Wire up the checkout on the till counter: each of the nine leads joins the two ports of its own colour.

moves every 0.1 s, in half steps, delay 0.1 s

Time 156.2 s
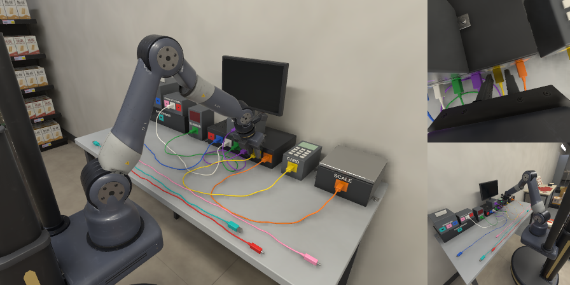C526 R540626481532588535574500433028e464524424

R477462477
R458448466
R438448455
R421460452
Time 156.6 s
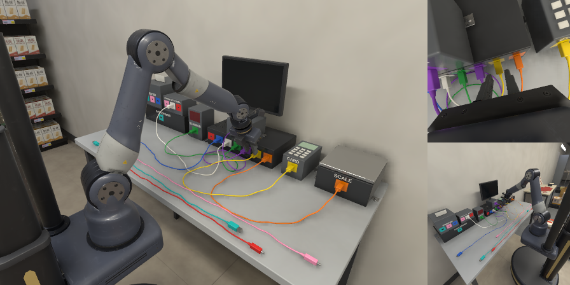C526 R535620476532588535574500433028e457520420

R411478452
R408488455
R413490459
R430494467
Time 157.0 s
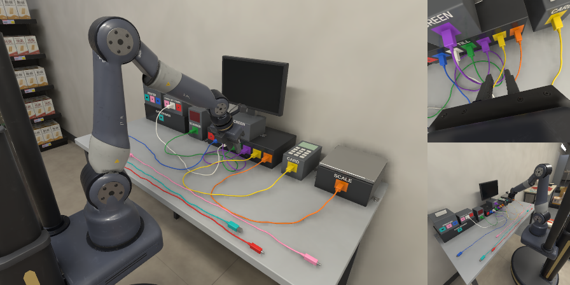C526 R517613466533588535574499432028e439513409

R451496478
R474498488
hold
hold
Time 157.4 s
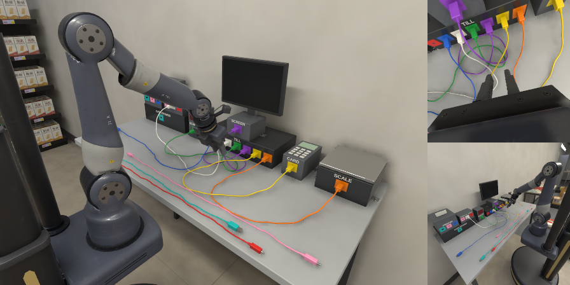C526 R505612461533588535574499433028e429512403

hold
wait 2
R500500500
R499500502
hold
